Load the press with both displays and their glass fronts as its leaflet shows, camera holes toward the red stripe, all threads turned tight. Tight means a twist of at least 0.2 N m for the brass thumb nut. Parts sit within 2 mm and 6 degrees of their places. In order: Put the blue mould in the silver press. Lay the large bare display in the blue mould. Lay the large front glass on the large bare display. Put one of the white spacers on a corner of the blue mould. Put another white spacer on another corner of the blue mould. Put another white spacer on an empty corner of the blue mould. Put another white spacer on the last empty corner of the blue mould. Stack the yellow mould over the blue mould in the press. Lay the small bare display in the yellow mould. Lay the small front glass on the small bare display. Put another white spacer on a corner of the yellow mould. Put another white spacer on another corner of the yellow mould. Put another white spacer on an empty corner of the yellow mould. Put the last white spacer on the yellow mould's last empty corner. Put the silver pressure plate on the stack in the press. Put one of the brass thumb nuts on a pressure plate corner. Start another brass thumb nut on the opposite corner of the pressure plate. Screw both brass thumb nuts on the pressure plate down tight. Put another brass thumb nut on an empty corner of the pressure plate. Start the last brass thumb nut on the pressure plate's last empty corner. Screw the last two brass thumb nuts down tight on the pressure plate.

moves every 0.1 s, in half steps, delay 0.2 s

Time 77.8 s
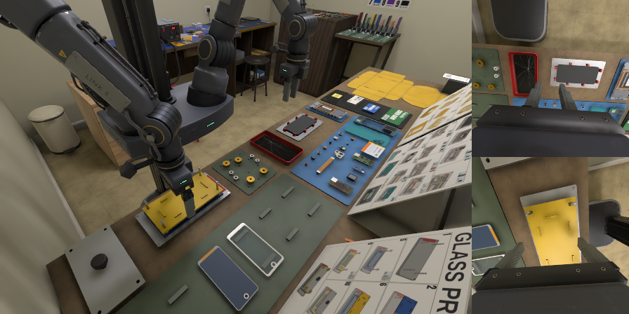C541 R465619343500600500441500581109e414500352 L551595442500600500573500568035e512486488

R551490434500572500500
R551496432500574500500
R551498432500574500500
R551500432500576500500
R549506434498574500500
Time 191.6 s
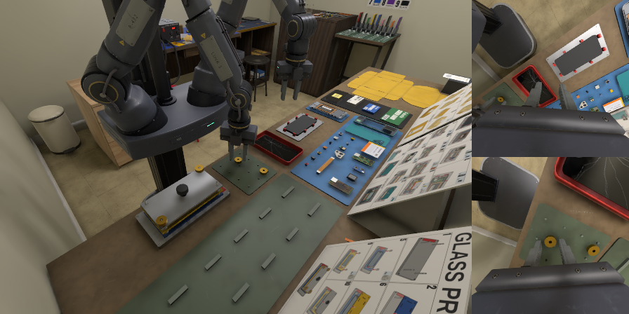C541 R504630397500600500596500474035e467502402 L551595442500600499599500511035e515488492

hold
R498498500500500500479
hold
hold
hold
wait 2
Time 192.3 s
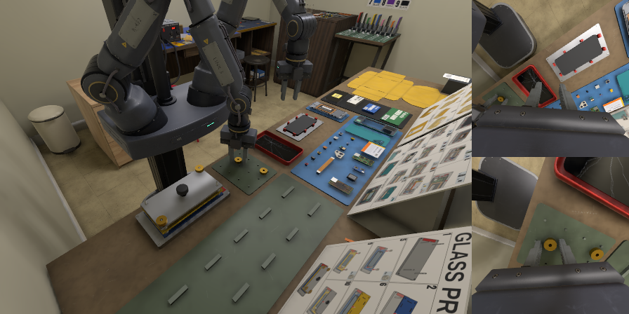C541 R504633397500600500596500474033e469504402 L551595442500600499599500511035e515488492

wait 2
R498486500
R498472498
R495454491500494500500
R490440479500488500500
R479432458500478500500e440460454
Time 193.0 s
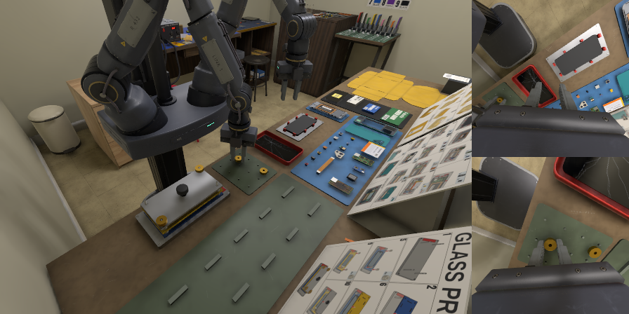C541 R504630397500600500596500474025e467502402 L551595442500600499599500511035e515488492

R470434435500466500500e434464437
R464448412500454500500e435472425
R456464396500444500500e441484420 L498498500
R454486395500444502500
R456498398500446500500
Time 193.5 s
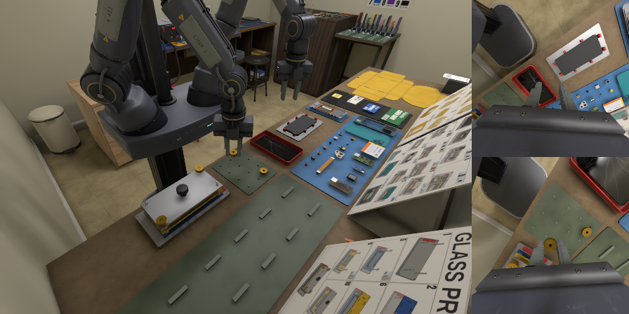C541 R498615384501600500600499498025e452493390 L550595441500600499599500511035e515488492

R467504421500458500500
R475502442498468500500
R484500464498480500500
R490500481500488500500
R495500494
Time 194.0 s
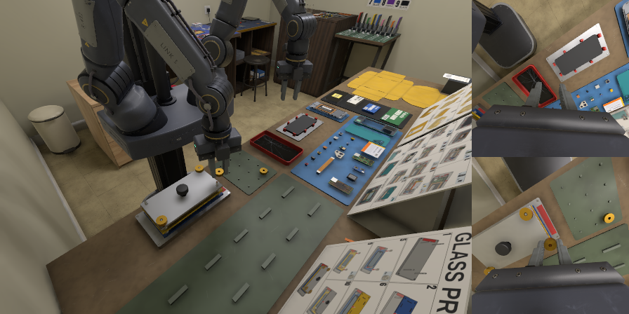C541 R489614361500600500592500539025e442493374 L550595441500600499599500511035e515488492

R498500498
R500500500
hold
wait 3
R498504498
R498508498
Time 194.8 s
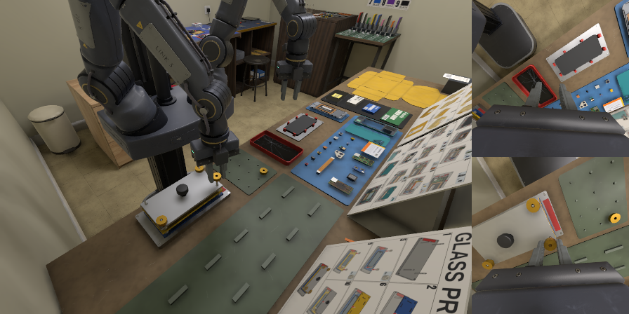C541 R488614358500600500590500543025e441494372 L550595441500600499599500511035e515488492

R498512498
R498514500
R498510500
R498504500
hold
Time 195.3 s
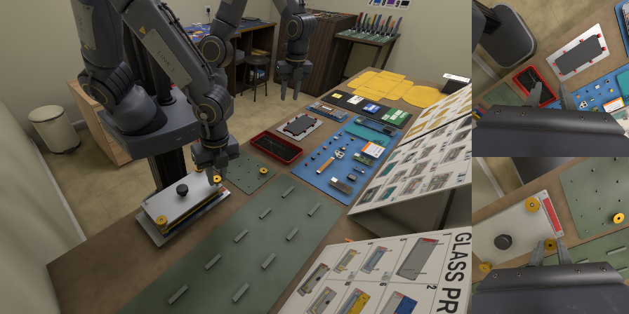C541 R488617358500600500590500543025e443495372 L550595441500600499599500511035e515488492

hold
R498504500
R498510500
R498510500
hold
hold
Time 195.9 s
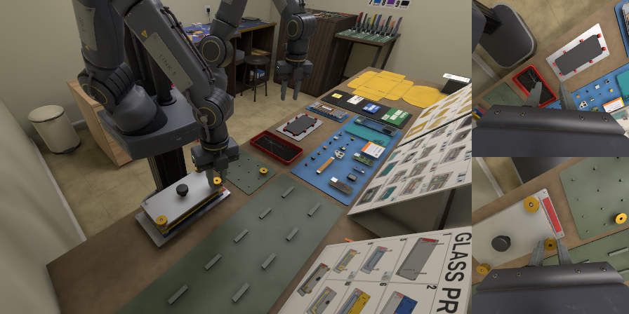C541 R488619358500600500590500543025e444496371 L551595442500600499599500511035e515488492

R498500500500500500511
hold
hold
hold
hold
hold
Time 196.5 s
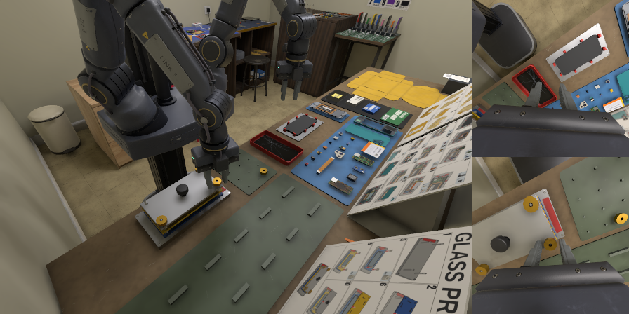C541 R488619358500600500590500543035e444496371 L550595441500600499599500511035e515488492

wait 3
R498490502
R498478502500498500500
R505466506500488500500
R511460509500478500500
R518458514500464500500
R524460519500452500500
R533472524500438500500
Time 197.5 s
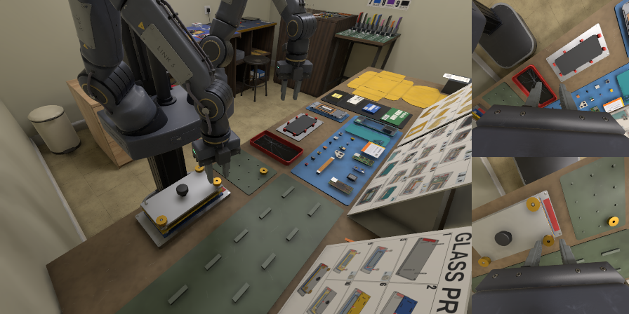C541 R489613359500600500586500550035e441494372 L550595441500600499599500511035e515488492

R537484528500430500500
R540494530500426500500
R542498531500424498500
R544498533500424498500
R546500537500426500500
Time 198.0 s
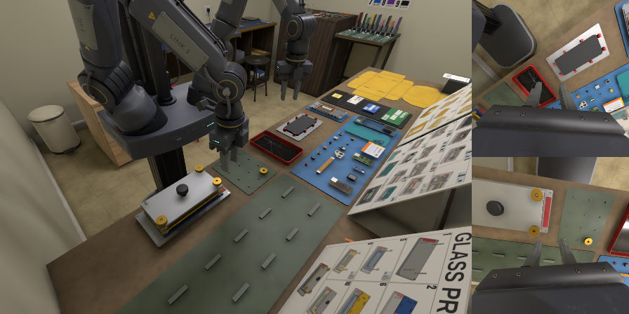C541 R499607366500600500542500591035e442495371 L551595441500600499599500511035e515488492

R555500542500434500500
R564506547500442500500
R568516549500456500500
R564528547500472500500
R553542540500486498500
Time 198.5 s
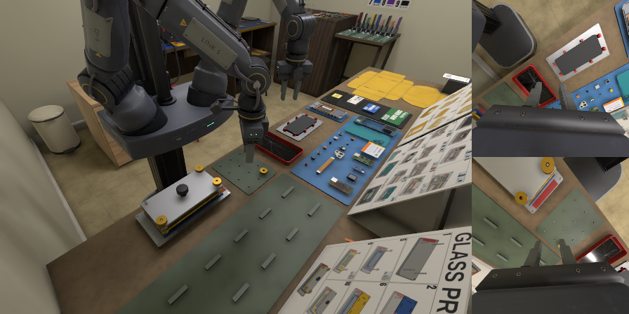C541 R512607375500600500488500599035e451500370 L550595441500600499599500511035e515488492

R540550532500494498500
R520550516
R509546507
R500532502
R498520500
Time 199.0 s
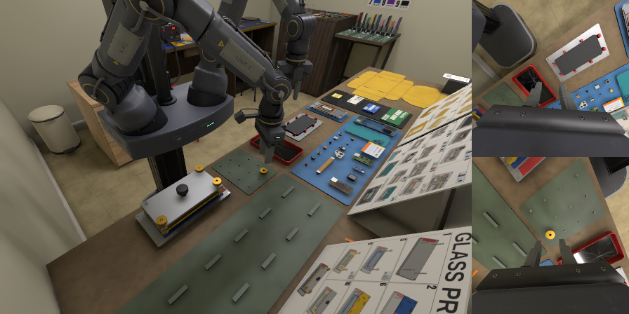C541 R525618384499600500474500597035e465510373 L551595442500600499599500511035e515488492

hold
hold
hold
R496522498
R496544498
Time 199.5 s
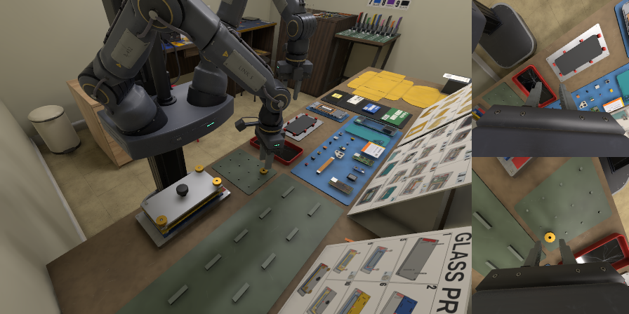C541 R525623384500600500475500597035e467512373 L551595442500600499599500511035e515488492

R496550498
R498532498
R498516500
hold
R498500500
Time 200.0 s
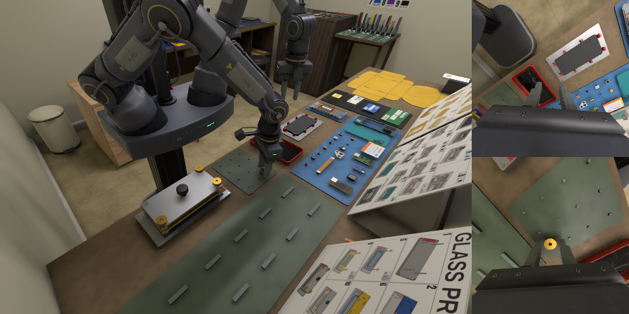C541 R525632383500600500475500597035e471517373 L551595442500600499599500511035e515488492

R498498500500500500479
hold
hold
hold
hold
hold
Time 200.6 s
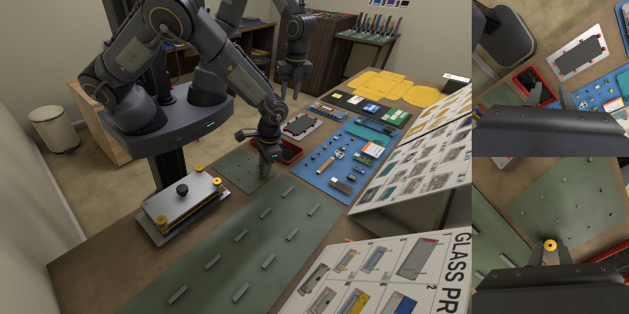C541 R525632384500600500475500597024e471517373 L551595442500600499599500511035e515488492

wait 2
R498488500
R498474498 L496498498500498500500
R494452499 L493500495500494500500
R490434497500496500500 L486502485502486500500
R477422491500488500500 L474504469502472500500
